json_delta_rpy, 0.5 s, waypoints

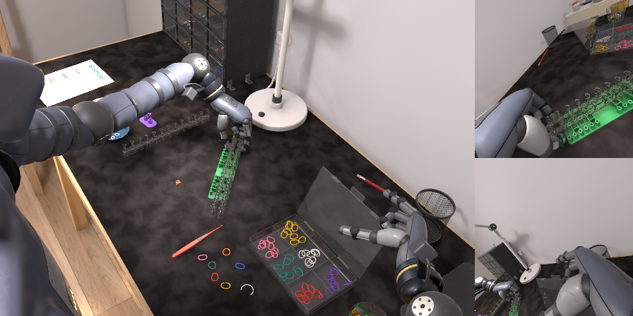R 619 -91 218, -7 95 -32, 99 11 12, 70, tips 15 -11 123, 15 104 124, 6 44 74, -10 40 66, -21 39 60. L 641 344 20, -9 -24 -97, -67 73 -12, 13, tips 15 -27 125, 15 -67 125, 6 -43 74, -10 -40 66, -22 -39 59. Camera 108 -390 850, 43 58 -69, 83 -55 5

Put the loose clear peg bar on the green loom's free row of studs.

{"right": {"position": {"x": -0.1, "y": -0.1, "z": 0.1}, "grip": 0.36, "thumb": {"thumb_x": 0.1, "thumb_y": 24.8, "thumb_z": 1.4}, "index": {"index_x": 0.0, "index_y": -26.0, "index_z": 1.3}, "middle": {"middle_x": 0.0, "middle_y": 0.0, "middle_z": -0.1}, "ring": {"ring_x": 0.0, "ring_y": 0.1, "ring_z": -0.1}, "little": {"little_x": 0.5, "little_y": -0.1, "little_z": 0.1}}, "left": {"position": {"x": 0.2, "y": -0.2, "z": -0.2}, "grip": 0.22, "thumb": {"thumb_x": -0.7, "thumb_y": 5.0, "thumb_z": -0.9}, "index": {"index_x": 0.1, "index_y": -5.1, "index_z": -0.4}, "middle": {"middle_x": -0.1, "middle_y": 0.2, "middle_z": -0.3}, "ring": {"ring_x": 0.2, "ring_y": -0.1, "ring_z": -0.2}, "little": {"little_x": 0.3, "little_y": -0.1, "little_z": -0.4}}}
